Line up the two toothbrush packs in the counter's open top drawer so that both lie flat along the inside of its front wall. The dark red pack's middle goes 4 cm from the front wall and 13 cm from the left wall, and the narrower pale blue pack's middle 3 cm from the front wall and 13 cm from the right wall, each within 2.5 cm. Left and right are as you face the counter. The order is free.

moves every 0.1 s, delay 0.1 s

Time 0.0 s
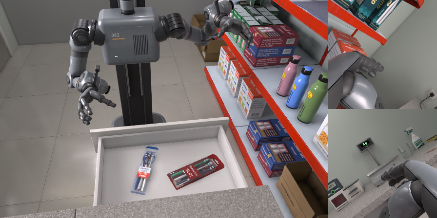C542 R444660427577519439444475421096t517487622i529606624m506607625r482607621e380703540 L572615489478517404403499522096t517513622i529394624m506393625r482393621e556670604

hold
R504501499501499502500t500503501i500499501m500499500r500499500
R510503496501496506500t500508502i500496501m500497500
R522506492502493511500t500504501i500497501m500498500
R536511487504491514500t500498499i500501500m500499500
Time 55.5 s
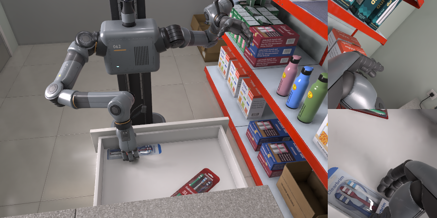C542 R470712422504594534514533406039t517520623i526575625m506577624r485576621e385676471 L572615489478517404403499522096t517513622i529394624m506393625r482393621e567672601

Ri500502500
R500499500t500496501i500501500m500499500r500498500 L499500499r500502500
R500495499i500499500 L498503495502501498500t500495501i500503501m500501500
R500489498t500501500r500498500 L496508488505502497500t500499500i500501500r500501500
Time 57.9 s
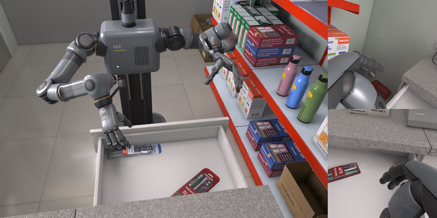C542 R467677410552585503493508401085t517496624i528597625m506597624r483597621e374676476 L557646446472559425409509541096t517511622i529395624m506395625r482395621e586658563

R495487493495506490500 L491518474507503496500
R496489495496505491500 L492517476506502496500e499471476
R497493496497505493500 L493517475506502496500e500494470
R498496497497504494500 L492518474506503497500
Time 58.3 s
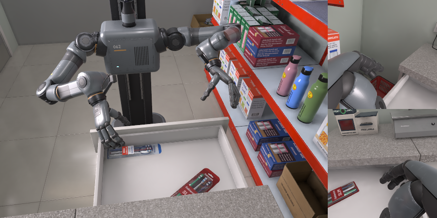C542 R465669406565576491484502401085t517496624i528597625m506597624r483597621e372679479 L553655434473569433412511546096t517511622i529395624m506395625r482395621e587641554

R499497498498503495500 L491519474507503497500
R499497499499502497500 L488523469508504495500
L486527463510504494500
L484531459511505494500
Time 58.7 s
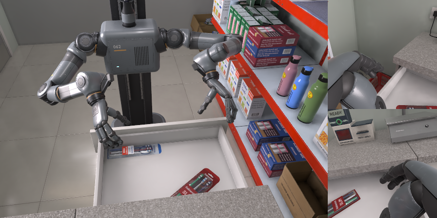C542 R464668405569571486480500402085t517496624i528597625m506597624r483597621e372681480 L549664422475578442415511552096t517511622i529395624m506395625r482395621e586650537

R500501500 L484532459510505493500
L485533460510504493500
L486533461510504493500
L486534461510504494500
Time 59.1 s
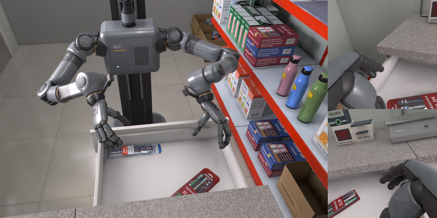C542 R464668405569571486480500402085t517496624i528597625m506597624r483597621e372682480 L542678405479588458420510559096t517511622i529395624m506395625r482395621e577658516

L487535462510504494500
L488537464510505494500
L489538466510505494500
L491537472510504494500
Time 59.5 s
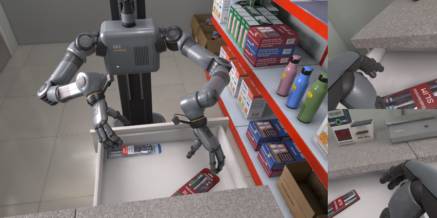C542 R464668405569571486480500402085t517496624i528597625m506597624r483597621e372682480 L536693389486595474425507566096t517511622i529395624m506395625r482395621e564661499

R499500500 L493533479510504494500
L497524488508503495500
L500516495506502496500
L501508498503501498500
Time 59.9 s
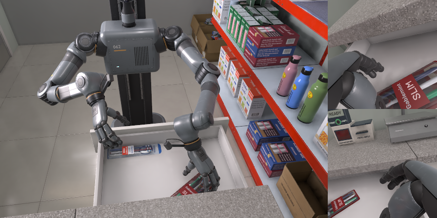C542 R464668405569571486480500402085t517496624i528597625m506597624r483597621e371682480 L533707380493599489430503572096t517511622i529395624m506395625r482395621e550661488

hold
L501501500500500500500
hold
hold
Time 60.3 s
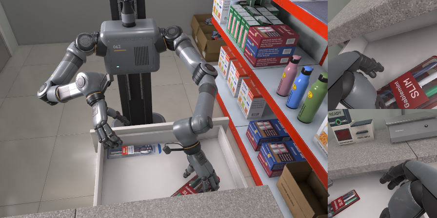C542 R464668405569571486480500402085t517496624i528597625m506597624r483597621e371682480 L533709379495600492431502573096t517511622i529395624m506395625r482395621e547661487

L500502501
L499503501
L499505501
L499505500
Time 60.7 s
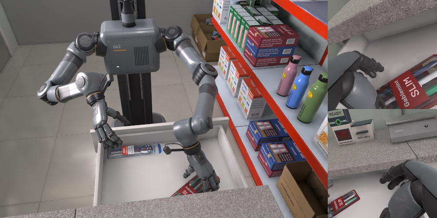C542 R464668405569571486480500402085t517496624i528597625m506597624r483597621e371682480 L533710380495600493431502572096t517511622i529395624m506395625r482395621e548661487

L500505500
L500505500
L500505501
L499505500e498506501
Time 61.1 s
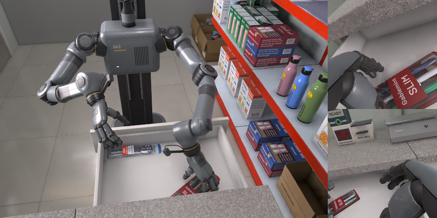C542 R464668405569571486480500402085t517496624i528597625m506597624r483597621e371682480 L533712380495600493431502572096t517511622i529395624m506395625r482395621e547662487

L500504500
L500505500
L501506500
L500500500m500499500
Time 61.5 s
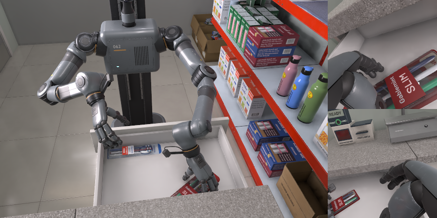C542 R464668405569571486480500402085t517496624i528597625m506597624r483597621e371681481 L533714380495600492431502573096t517511622i529395624m506395624r482395621e547663487

hold
hold
hold
hold
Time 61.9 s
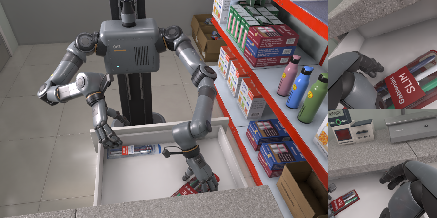C542 R464668405569571486480500402085t517496624i528597625m506597624r483597621e371682481 L533714380495600492431502572096t517512622i529395624m506394624r482395621e547663487

hold
Lt500495501i499506501m500504500r500503500
L501499501t500493501i499507501m500506500r500505500
Lt500494501r500505500
Lt500499501i500499500m500501501r500504500
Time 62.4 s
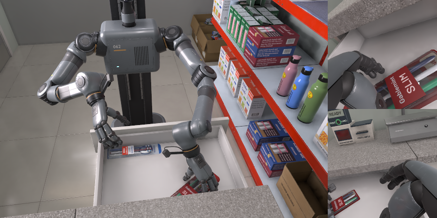C542 R464668405569571486480500402085t517496624i528597625m506597624r483597621e371681480 L533714380495600492431502572092t517508623i528401625m506397624r482398621e547663487

Lt500497502i500501501m500501501
Lt500492502i500505501m500502500
Lt500487502i499509501m500504500r500501500
hold
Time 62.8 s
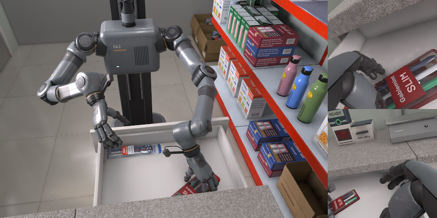C542 R464668405569571486480500402085t517496624i528597625m506597624r483597621e371681480 L533713380495600492431502572084t517502625i528403626m506400625r483401621e547663487

Lt500491501i500505500m500503500r500505500
Li500507501m500503500r500505500
L500500500r500502500
L500497500t501491500i500507500m500502500r500502500
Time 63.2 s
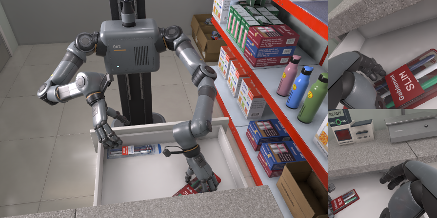C542 R464668405569571486480500402085t517496624i528597625m506597624r483597621e371681481 L533713380495600493431502572076t517498626i528406626m506404625r483404621e547663487

L500493500
L500489500r500503500
L499487500t501490500i500507500m500502500
L499488500t501489500i500508500m500503500
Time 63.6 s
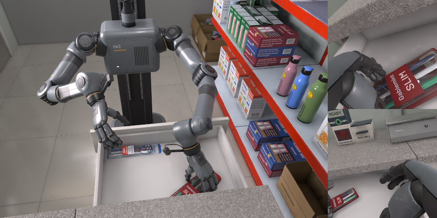C542 R464668405569571486480500402085t517496624i528597625m506597624r483597621e371681480 L533710380495600493431502572075t517498625i528407625m506405625r483405621e547662487

L500491500
L500495500t500488500i499509501m500503500
Lt500487500m500503500r500503501
hold
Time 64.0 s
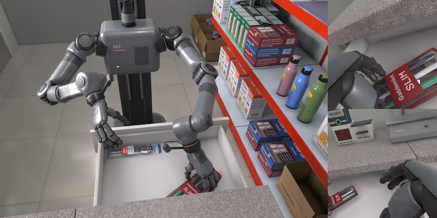C542 R464668405569571486480500402085t517496624i528597625m506597624r483597621e371681480 L533707380495600492431502572075t517498624i528408625m506406625r483405621e548661487

hold
L501500511500504500500t501488501r500501500
L501500523500509500500t501489501i500508500
L502500533500514500500t501490501i500507500m500502500
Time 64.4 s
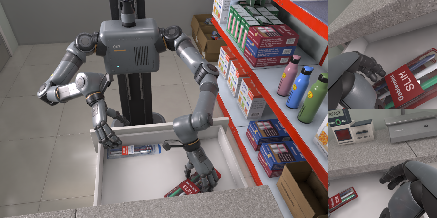C542 R464668405569571486480500402085t517496624i528597625m506597624r483597621e371681481 L533707383495600493434502575075t517498624i528408625m506406625r483405621e550661488

L501499539500518500500i500506500
L501499544500519500500t501490501m500501500e538508538
L500499547501520501500
L501500547501520501500
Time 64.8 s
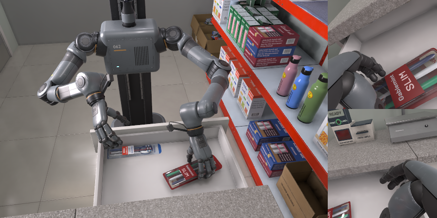C542 R464668405569571486480500402085t517496624i528597625m506597624r483597621e371682480 L533707400494600494456503590075t517499624i528408625m506406625r483405621e566664502

L501500545501519500500
L501501541501516500500t501491501
L500503534500512501500t501491500
L500507526500506501500
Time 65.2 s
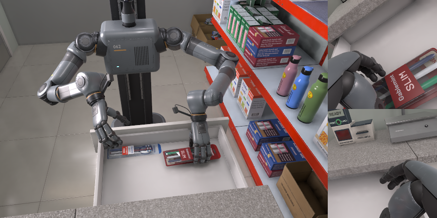C542 R464668405569571486480500402085t517496624i528597625m506597624r483597621e371682480 L534708418493600496479503598075t517499624i528408625m506406625r483405621e578663519

L500511520501502501500
L500511511
L500509504t501493501i500504501m500501500r499500500
L501506500t500498500i500501500
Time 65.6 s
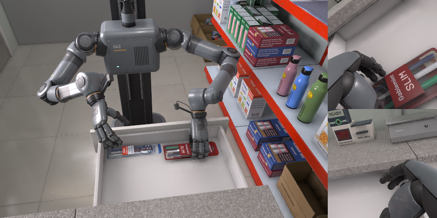C542 R464668405569571486480500402085t517496624i528597625m506597624r483597621e371682481 L534712425492600496483502599075t517499624i528408625m506406625r483405621e582662527

Lt500501500i500499500m500499500
L500499499504501500500t500501500i500499500m500498500r500499500
L499497499508501501500t500501500i500498500m500498500r500498500
L500495497512501502500t500502500i500498500m500497500r500497500
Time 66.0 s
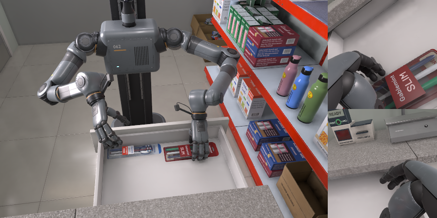C542 R464668405569571486480500402085t517496624i528597625m506597624r483597621e371682480 L534713425492600500484498599079t517501624i528406625m506404625r483404621e581662526

L501493496515501503500t500499500i500499500m500501500r500500501
L501493496516501503500t500499500m500501500r500501500
L500494497515501502500t500498500i500503500m500502500r500503500
L499496500511501501500i500502500r500504500
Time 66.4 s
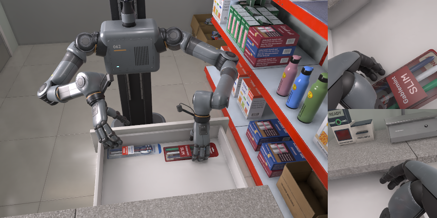C542 R464668405569571486480500402085t517496624i528597625m506597624r483597621e371682480 L534710425488597522486476596079t517500624i528405625m506404625r483404621e578662518

L499498504507501501500t500494501i500504501m500502500r501506500
L500500507t500496500i500504500m500505500r500504500
L499500507501500500500i500504500m500505500r500504500
L499501506t500499499m500505500r500504500
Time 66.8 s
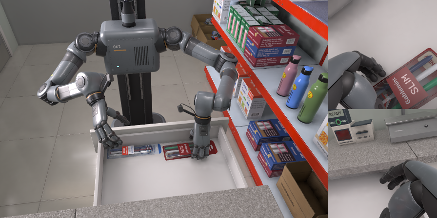C542 R464668405569571486480500402085t517496624i528597625m506597624r483597621e371682480 L534710427487594531487467594070t517496624i528410625m506408625r483409621e576662514

L499501505t500498500i500504500m500505500r500504500
L500501504t499500500i500501500m500501500
L500500504t500495500i500503500m500501500
Lt500491500i500505500m500502500
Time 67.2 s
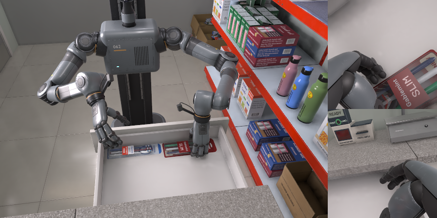C542 R464668405569571486480500402085t517496624i528597625m506597624r483597621e371682480 L533710429487594531487467594066t517495624i527412625m506412625r484413621e577662516

Lt500491500m500503500r500501500
Lt500492500i500506500m500505500
Lt500505500i500501500m500502500
Lt500506500i500502500m500503500r500502500
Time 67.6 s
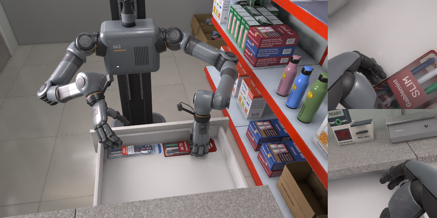C542 R464668405569571486480500402085t517496624i528597625m506597624r483597621e371682480 L533710429487594531487468594054t517485624i527415625m506414625r484413621e577662516

L500496500t500505500
L500490499500499500500m500503500r500502500
L501480497497497503500m500503500
L502472495494495506500t500504500i500498500m500499500r500497500
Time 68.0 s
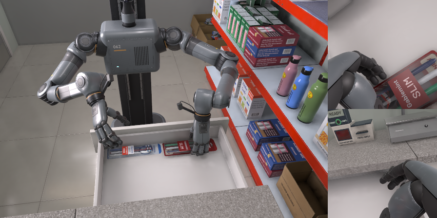C542 R464668405569571486480500402085t517496624i528597625m506597624r483597621e371682480 L533707428486594530486468594059t517490624i527416625m506415625r484415621e577661516

L505468494492493509500t500510500i501491500m500491500r499491500e506497511
L506467494490492511500t500513500i501487500m500487500r499488500
L507467494489490512500
L507468493489490512500
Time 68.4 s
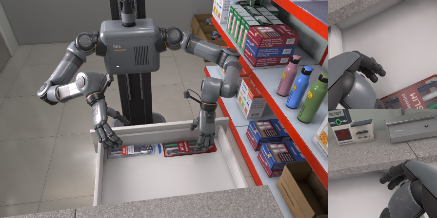C542 R464668405569571486480500402085t517496624i528597625m506597624r483597621e371681481 L535693425471594515479478595080t517502624i528405625m506405625r483405621e580659521

L509469493488490513500
L510469492488490513500
L511470492489491512500
L512472492489491512500
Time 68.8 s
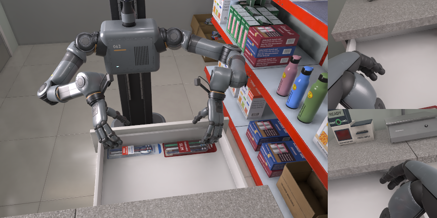C542 R464668405569571486480500402085t517496624i528597625m506597624r483597621e371681481 L538679421453588494468490594085t517504624i528403625m506403625r483403621e583658528

L511476492488490513500
L510481494489490512500
L508487496491492510500
L505492498493494508500
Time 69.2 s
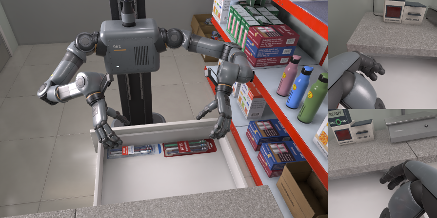C542 R464668405569571486480500402085t517496624i528597625m506597624r483597621e371681481 L542669417440575473456498590085t517504624i528403625m506403625r483403621e585658534

L502497499496496504500
hold
hold
hold
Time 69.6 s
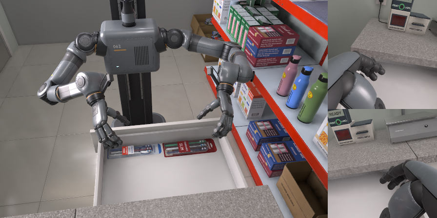C542 R464668405569571486480500402085t517496624i528597625m506597624r483597621e371681481 L543668417438571466452500588085t517504624i528403625m506403625r483403621e585659537

hold
hold
hold
hold
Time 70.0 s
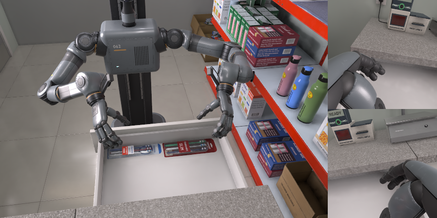C542 R464668405569571486480500402085t517496624i528597625m506597624r483597621e371681481 L543668417438571466452500588085t517504624i528403625m506403625r483403621e585659537

hold
hold
hold
hold
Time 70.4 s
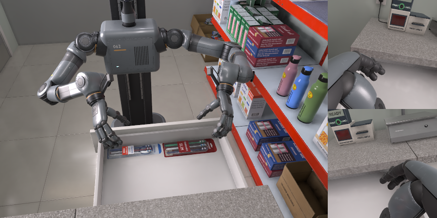C542 R464668405569571486480500402085t517496624i528597625m506597624r483597621e371681481 L543668417438571466452500588085t517504624i528403625m506403625r483403621e585659537

done
